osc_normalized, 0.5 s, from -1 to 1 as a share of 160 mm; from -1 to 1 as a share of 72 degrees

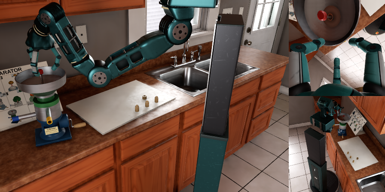R 581 199 393, 18 -5 -98, -94 27 -19, 69, tips 0 -43 152, 37 21 152, -37 21 152. Base. Camera -73 959 752, 26 -85 -46, -96 -29 1

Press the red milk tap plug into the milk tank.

[-0.382, 0.266, 0.040, -0.034, -0.112, 0.004, 0.06, 0.000, 0.000, 0.000, 0.000, 0.000, 0.000, 0.000, 0.000, 0.000, 0.000, 0.000, 0.000]
